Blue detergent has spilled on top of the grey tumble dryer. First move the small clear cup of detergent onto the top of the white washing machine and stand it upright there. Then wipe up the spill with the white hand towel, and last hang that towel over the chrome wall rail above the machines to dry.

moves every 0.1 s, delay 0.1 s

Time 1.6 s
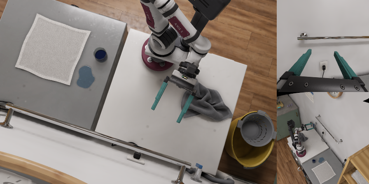C584 R517748257455507411411508546080

hold
R497502500500502500500
R492504500501504500500
R484509499502508499500
R475514500503513498500
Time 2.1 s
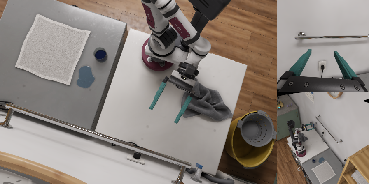C584 R515750257451508413414508550080

R469517502504517498500
R467518503504518498500
R467520505504519497500
R467521508504519497500
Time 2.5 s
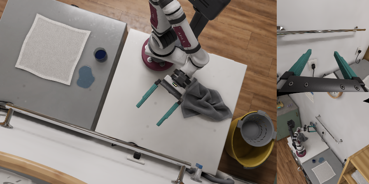C584 R501757257431514429429507570080

R468521510504518497500
R469522512503518497500
R469523514503519496500
R470523516503519496500
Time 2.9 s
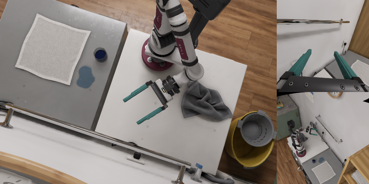C584 R487767262416521451451506587080

R471523517503519496500
R472524519502519496500
R473525521502518496500
R475525522502518495500
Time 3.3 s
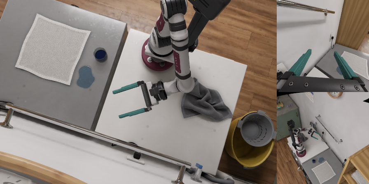C584 R474777269407528477477505597080

R477525523501519495500
R478526525501519495500
R480527526501518495500
R482527527500518495500
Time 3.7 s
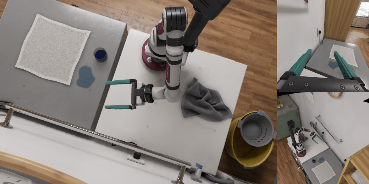C584 R464789280406535504505504600080

R484527528500518495500
R485528529500518495500
R487528530499518495500
R489528531499519495500
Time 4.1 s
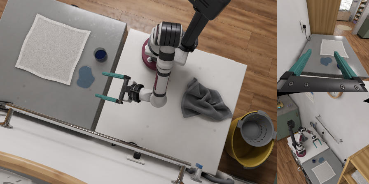C584 R456801292413541528532503595080

R491529530499519495500
R493529531498518496500
R495529531498518496500
R497529531498518495500
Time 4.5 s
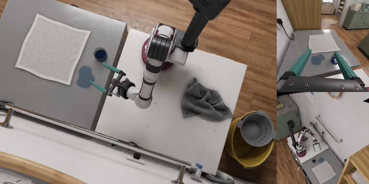C584 R453813306427547550557502582080

R499529531497518496500
R501530531497518496500
R503530529497517496500
R504528528496517497500
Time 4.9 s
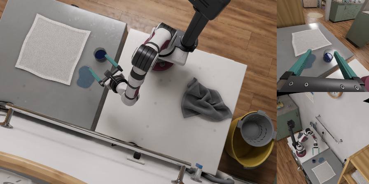C584 R452827320446553566577500563080

R504522523497514497500
R504515515498510498500
R503509508
R501503503499501500500
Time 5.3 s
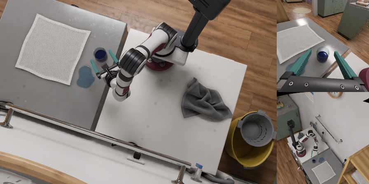C584 R454835328461557572588500548080

R500500500
hold
hold
R500502501
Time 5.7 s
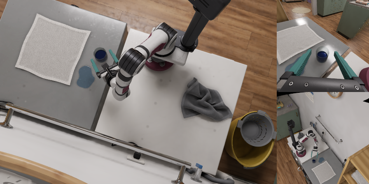C584 R454836329461557572588500548080

R499507503
R497514506
R495522509
R494527511
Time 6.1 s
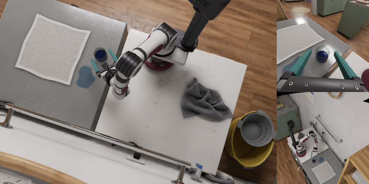C584 R453840331461557572588500548080

R494528512
R495524511
R496518509500500500496
R497512506
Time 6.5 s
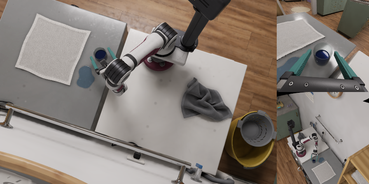C584 R450852336461557572588500547080

R498507504
R498503502499500499496
R499501501499500500496
R499500501500500500496
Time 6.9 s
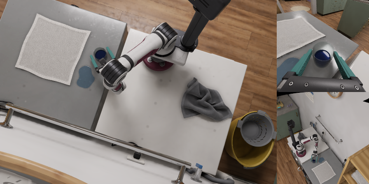C584 R449854337462558572588500547072

R500500501500500500496
R500500501500500500496
R499500501500500500496
R499500501500500500496
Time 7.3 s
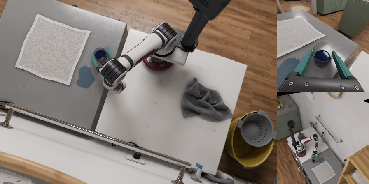C584 R449855338461557572588500547064

R500500501500500500496
R500500500500500500496
R500500500500500500496
R500500500500500500496
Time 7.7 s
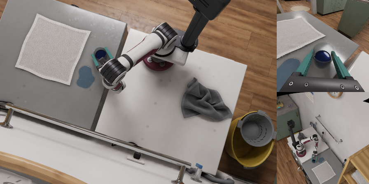C584 R449855338461558572588500547058

hold
R500497500
R500494500
R500488499500499500500
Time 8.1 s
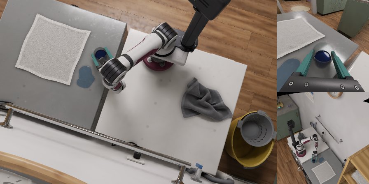C584 R449854338461558572588500547058

R499482496
R497482489501496500500
R496484480501492500500
R495488469500488500500
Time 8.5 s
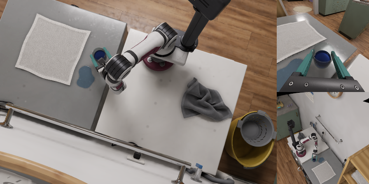C584 R448847334458557570586500552058

R494494460500485500500
R496499454500483500500
R500501450499482500500
R503500449499482500500
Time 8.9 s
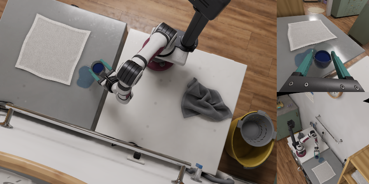C584 R447844316443557559572499570058

R506500449500482500500
R511501449500482500500
R515501449499482500500
R518501449499481499500
